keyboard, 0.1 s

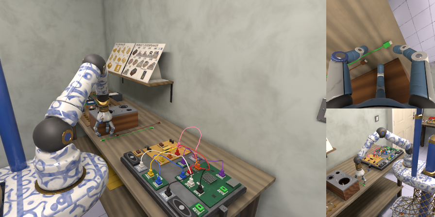R -352 539 1061, 0 100 0, -89 0 46, 60, tips 0 -41 146, 36 20 146, -28 16 147. Base. Camera 588, 1 33 95, 100 -2 0

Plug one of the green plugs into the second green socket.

> x2
